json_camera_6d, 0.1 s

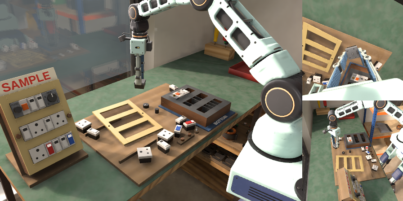R -50 -101 1175, -2 87 48, 15 -48 87, 43. Base. Camera 611, 2 -87 -49
{"arm": {"position": [-0.050, -0.101, 1.175], "rotation": [-0.988, -0.088, 0.125, 0.152, -0.476, 0.866], "gripper": 0.043}, "base": [0.000, 0.000, 0.000]}

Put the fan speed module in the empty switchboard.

{"arm": {"position": [-0.011, -0.112, 1.171], "rotation": [-1.000, -0.008, -0.020, -0.013, -0.484, 0.875], "gripper": 0.035}, "base": [0.000, 0.000, 0.000]}
